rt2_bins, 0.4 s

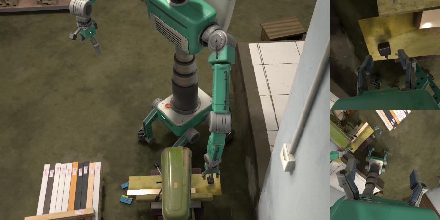R 507 -68 1137, 0 0 -100, 0 -100 0, 116. L 217 468 322, -2 -4 -100, 84 -54 0, 62. Base. Camera 1058 1236 2330, -37 -51 -77, -77 63 -5

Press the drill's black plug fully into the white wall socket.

0 128 128 128 128 128 128 0 129 128 104 125 127 128 119 128 128 128
